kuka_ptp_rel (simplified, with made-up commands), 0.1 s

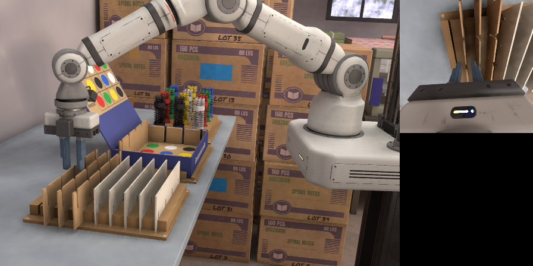R joints -20 59 60 0 61 120, 723 238 87, 0 1 -100, -98 18 0, 22. Torso joints 544. Base. Camera 458 1177 447, -2 -96 -28, -100 1 4

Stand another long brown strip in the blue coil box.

PTP_REL {A1 0.01, A2 0.46, A3 0.19, A4 0.00, A5 -0.67, A6 -0.01}
